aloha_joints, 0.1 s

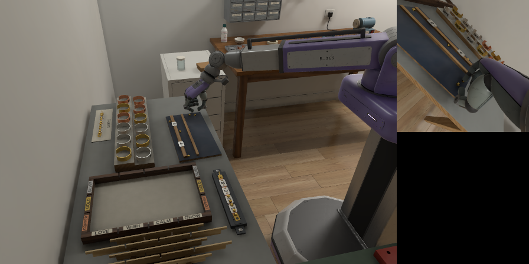R joints 30 79 119 31 -56 -58, 665 -248 21, 0 1 -100, 96 26 0, 3, tips 18 32 104, 18 64 105, 7 36 87, -8 31 78, -18 32 70. Torso joints 683. Base. Camera 808 822 652, -12 -82 -56, -99 15 -1
[0.521, 1.384, 0.119, 0.550, -0.970, -1.005, 0.03, 0.018, 0.032, 0.104, 0.018, 0.064, 0.105, 0.007, 0.036, 0.087, -0.008, 0.031, 0.078, -0.018, 0.032, 0.070, 0.683, 0.000, 0.000, 0.000]

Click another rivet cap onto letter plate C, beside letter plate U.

[0.523, 1.377, 0.121, 0.546, -0.963, -1.014, 0.03, 0.018, 0.031, 0.103, 0.018, 0.064, 0.105, 0.007, 0.036, 0.086, -0.008, 0.031, 0.078, -0.018, 0.032, 0.070, 0.683, 0.000, 0.000, 0.000]
